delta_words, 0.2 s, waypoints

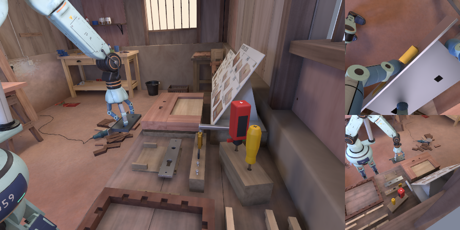R -248 357 755, 4 100 0, 100 -4 -1, 78, tips 0 -11 145, 59 34 147, -53 31 147. Base. Camera 417, -2 42 91, 100 6 0

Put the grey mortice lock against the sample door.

R right 20 away 90 tipleft 2 close 15t500518489i469482500m532483496
